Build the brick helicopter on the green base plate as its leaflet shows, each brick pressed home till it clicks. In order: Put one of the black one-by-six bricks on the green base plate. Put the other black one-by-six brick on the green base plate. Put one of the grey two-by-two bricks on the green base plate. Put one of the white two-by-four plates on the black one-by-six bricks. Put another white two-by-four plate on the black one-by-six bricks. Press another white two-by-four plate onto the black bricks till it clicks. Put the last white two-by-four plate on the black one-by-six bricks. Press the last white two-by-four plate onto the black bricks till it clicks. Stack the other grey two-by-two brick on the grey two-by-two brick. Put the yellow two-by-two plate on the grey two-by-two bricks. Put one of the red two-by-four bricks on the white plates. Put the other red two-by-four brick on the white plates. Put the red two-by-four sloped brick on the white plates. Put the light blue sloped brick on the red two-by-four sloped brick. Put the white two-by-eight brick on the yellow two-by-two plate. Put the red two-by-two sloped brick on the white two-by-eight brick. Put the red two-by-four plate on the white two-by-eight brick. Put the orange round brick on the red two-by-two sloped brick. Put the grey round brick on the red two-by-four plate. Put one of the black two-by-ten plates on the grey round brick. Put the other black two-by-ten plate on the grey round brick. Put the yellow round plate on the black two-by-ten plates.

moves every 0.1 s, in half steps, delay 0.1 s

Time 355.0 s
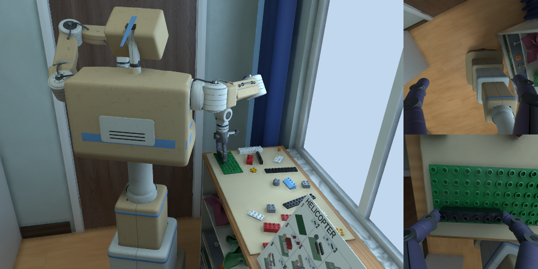C528 R530741646502600501525501403089t500448646i500553646e557637614 L414671657500600500599500487126t500575646i500426647e365592638

hold
hold
R499506494t500518500i500472499
R499496494t500499500i500500501
R499494494t500498500i500502500
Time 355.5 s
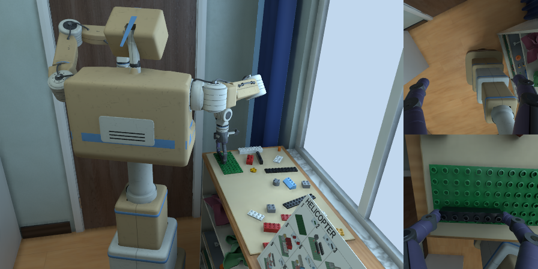C528 R530740646502600501525501403089t500448646i500553646e557637614 L414671658500600500599500487126t500575646i500426647e365592638

Rt500497500i500504500
Rt500490500i500509500
R497494497i500509500
Rt500495500i500504500
R500492500
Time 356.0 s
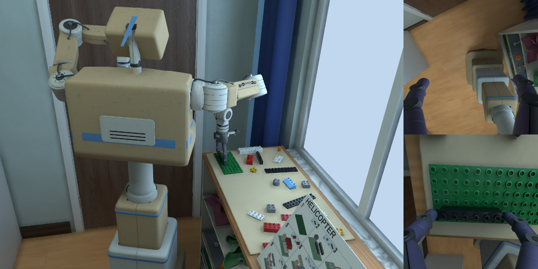C528 R530740646501600501525500403110t500437646i500563647e558636613 L414671657500600500599500487126t500575646i500426647e365591637

R500484500t500502500i500498500
R500474498
R497468497
R497466497t500506500i500494500
R500472498t500511500i500488500
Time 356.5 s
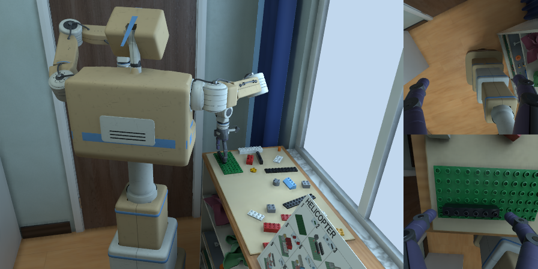C528 R530736646501600501525501403106t500438646i500561647e559634613 L414671658500600500599500487126t500575646i500426647e365591637

R502480498500502500500i500488500
R513488501500514500500t500508500i500488500
R530494506500532500500t500505500i500488494
R556498512500558500500t500504500i500488490
R578498520500582500500t500506499i500487485
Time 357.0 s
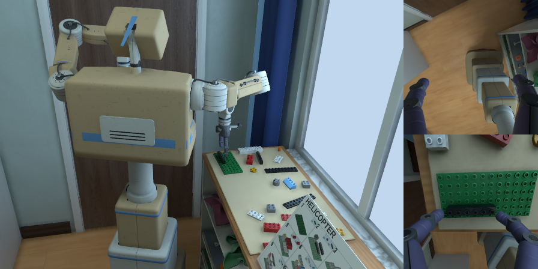C528 R534732647501600501513501401078t500451646i500545646e561632611 L414671658500600500599500487126t500575646i500426647e365591637

R591498523500594500500t500508495i500489489
R595498522500600500500t500509492i500489493
R593496522502598500500t500509489i500490498
R593496520502598500500t500511488i500494499
R586496518502590500500t500509492i500495500
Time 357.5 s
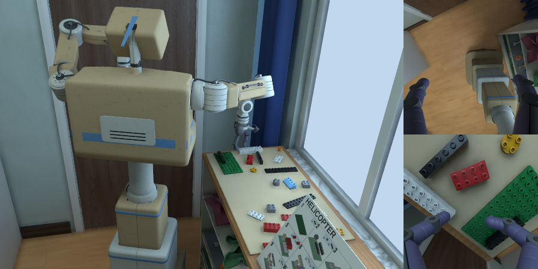C528 R560732654500600499429500430044t500464636i500525631e565635608 L414671658500600500599500487126t500575646i500426647e365591637

R571496517502578500500t500507496i500497500
R556496514502562500500t500505499
R545496508502550498500t500505500
R532496505502534498500t500506500
R519496504500522498500e459512528
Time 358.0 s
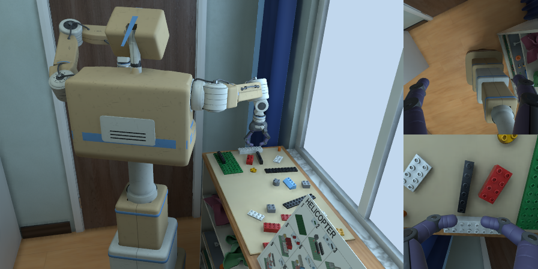C528 R576732658499600500402499481031t500474630i500521631e559639611 L414671658500600500599500487126t500575646i500426647e365591637

R506506499500510498500e466516522
R500514498
R497522495
R495524495
R494518493
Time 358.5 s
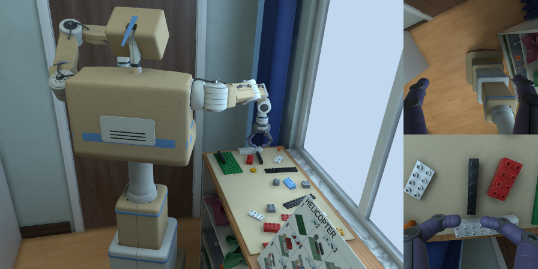C528 R579735660500600500400500491026t500478630i500521631e551644616 L414671658500600500599500487126t500575646i500426647e365591637

R495508495
R497502495
hold
R494496493
hold
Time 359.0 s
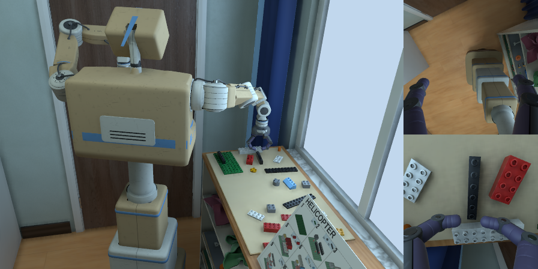C528 R579739660500600500400500491026t500478630i500521631e549647616 L414671658500600500599500487126t500575646i500426647e365591637

hold
hold
hold
R496508493
R496520491
R494524491
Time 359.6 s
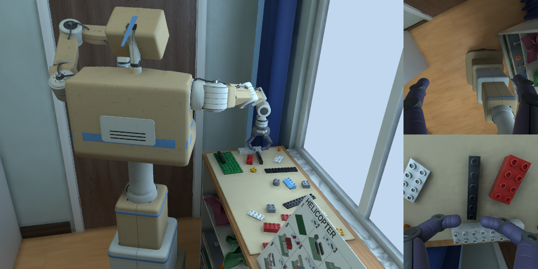C528 R579740659500600500400500491026t500478630i500521631e549647616 L414671658500600500599500487126t500575646i500426647e365591637

R496522491
R494516491
R494508493
R497500495502500500500
hold
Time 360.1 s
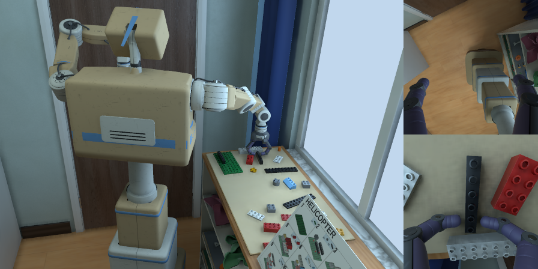C528 R578746658500600499400500491026t500478630i500521631e547652615 L414671658500600500599500487126t500575646i500426647e365591637

hold
hold
hold
Rt500503500i500495500
hold
Ri500495500
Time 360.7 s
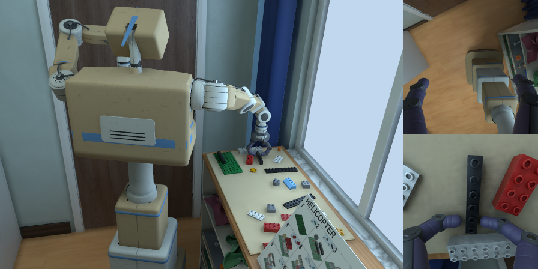C528 R579746659500600500400500491023t500480630i500519631e547652615 L414671658500600500599500487126t500575646i500426647e365591637

Rt500503500i500495500
Rt500503500i500495500
Rt500504500i500495500
Rt500504500i500495500
Rt500501499i500497498
Rt500504496i500491494
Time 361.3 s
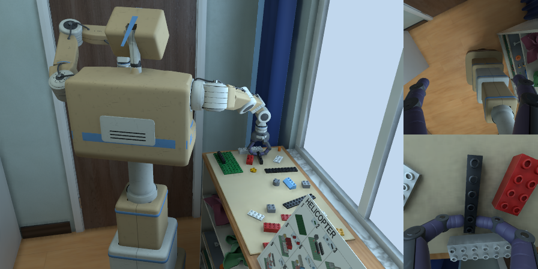C528 R579746659500600500400500491012t500484631i500513632e547652615 L414671658500600500599500487126t500575646i500426647e365591637

Rt500507494i500486491
R495492495t500509495
R495476495t500509496i500486493
R495464489
R492462475500502500500i500486492
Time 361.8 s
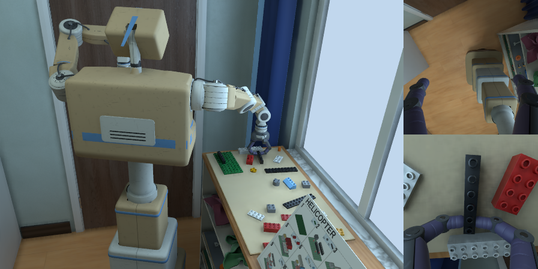C528 R579745659500600500400500491010t500485629i500512630e548651615 L414671658500600500599500487126t500575646i500426647e365591637

R488466464498500500500
R487462462
R489464461
R488470456
R482486426e558502422
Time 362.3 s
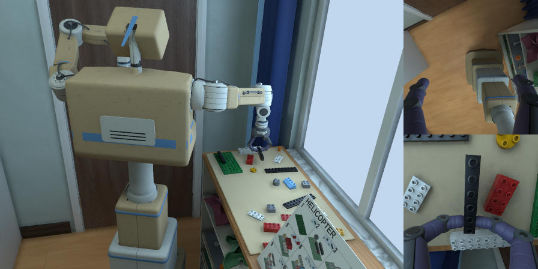C528 R578736652500600500400501491010t500485629i500512630e565643605 L414671657500600500599500487126t500575646i500426647e365591637

R478500392e566510393
R479506376
R476510374500500502500
R476514391
R477518405
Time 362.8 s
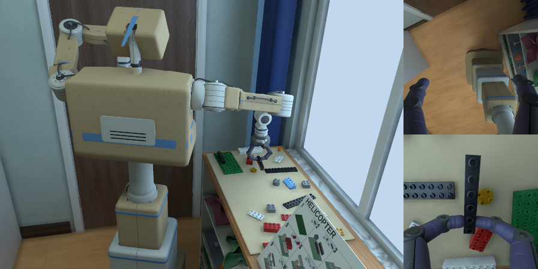C528 R574736627501600501400501491010t500485629i500512630e581642579 L414671657500600500599500487126t500575646i500426647e365591637

R482526428
R489530449
R494528473
R498520490
R497514497
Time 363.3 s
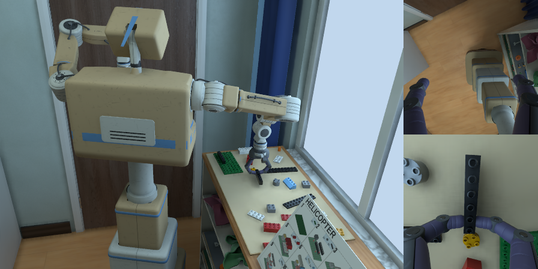C528 R570744610500600500400500491010t500485629i500512630e584642568 L414671658500600500599500487126t500575646i500426647e365592638

R496508499
R498504498
hold
R497498497
hold
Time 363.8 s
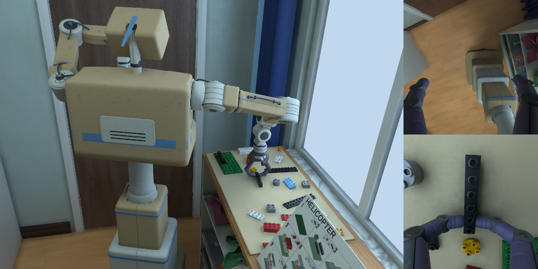C528 R570746610500600500400500491010t500485629i500512630e584643569 L414671658500600500599500487126t500575646i500426647e365592637

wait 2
Rt500504498i500492496
R498496498t500499500i500499500
Rt500498500i500502500
Rt500496500i500504500
Rt500494501i500509500
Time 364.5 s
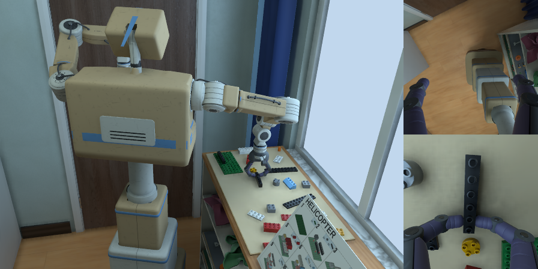C528 R570746610500600500400500491014t500483630i500513631e584643569 L414671658500600500599500487126t500575646i500426647e365592637

R498496498t500494500i500508500
Rt500498500i500505500
hold
Rt500502500
hold
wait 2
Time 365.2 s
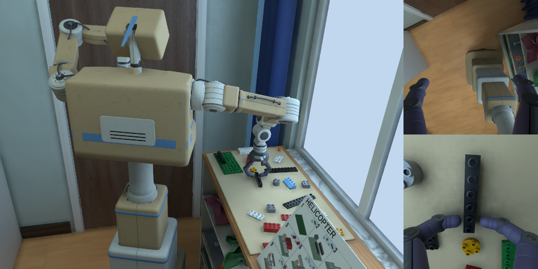C528 R570746610500600500400500491025t500479630i500520631e584643569 L414671658500600500599500487126t500575646i500426647e365592637

R498494498
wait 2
R500494498
R500484498t500488501i500512501
R498468498t500485508i500524516
R495442497500496500500t500472515i500532516
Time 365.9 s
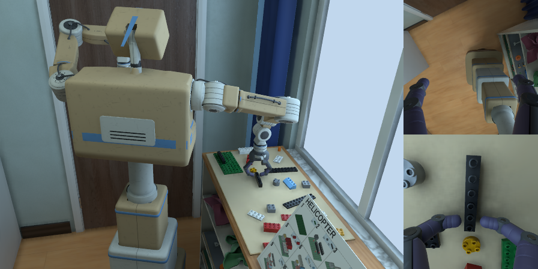C528 R571745610500600500400500491029t500477630i500522631e584642568 L414671658500600500599500487126t500575646i500426647e365592637

R497412497500490500500t500470514i500531512
R498420492500468500500t500475508
R499460486500436500500i500510500
R500494482498412500500
R502508479498406498500t500499499
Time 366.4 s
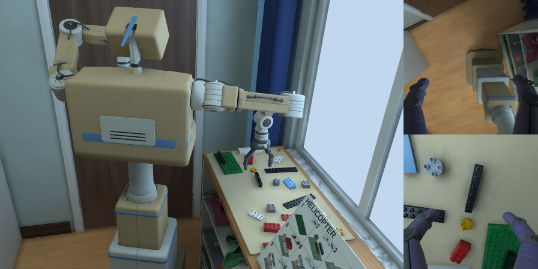C528 R570730609500600501406500466104t500439647i500560647e586635563 L414671657500600500599500487126t500575646i500426647e365592637

R500510480500404500500
R498510480500406500500
R498508482500414500500
R500506484500422500500
R501504485500434500500
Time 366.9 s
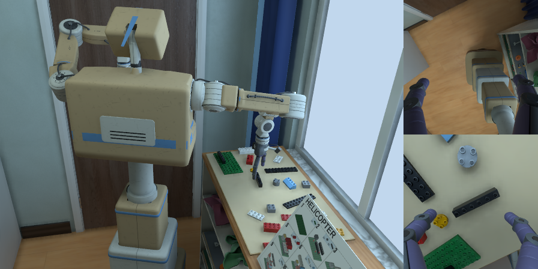C528 R571733604500600500463500407106t500438646i500561647e586635561 L414671657500600500599500487126t500575646i500426647e365592637

R499504488502448500500
R498502490502462500500
R498500492500474500500
R497498497500486498500
R498498498500494498500
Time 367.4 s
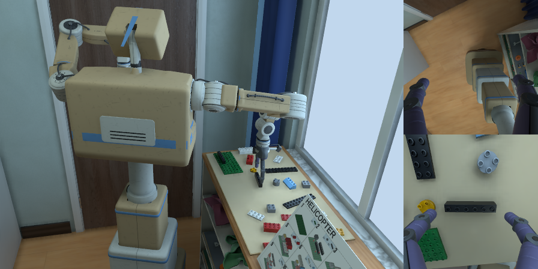C528 R571735601500600500507500400107t500438646i500561647e586634559 L414671657500600500599500487126t500575646i500426647e365592637

hold
hold
hold
hold
R498508498
R498520498
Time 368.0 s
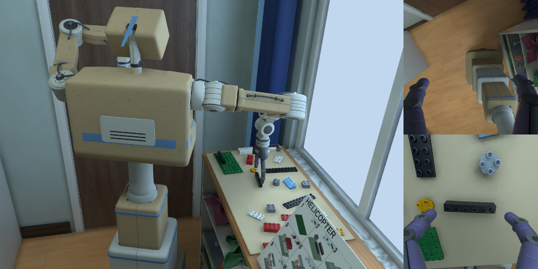C528 R571735602500600500509500400107t500438646i500561647e586634559 L414671657500600500599500487126t500575646i500426647e365592637

R497526497
R498524498
R500516498502502500500
R500508498
hold
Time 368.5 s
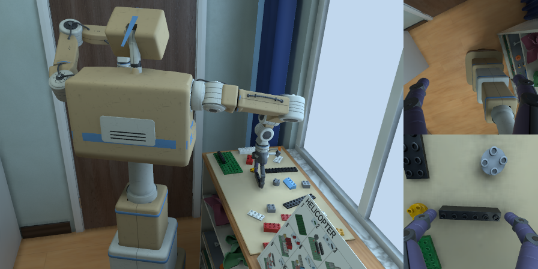C528 R572741601500600500508500400107t500438646i500561647e586637561 L414671658500600500599500487126t500575646i500426647e365592637

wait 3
Rt500506500i500495500
hold
Ri500495500
Ri500495500
Ri500495500
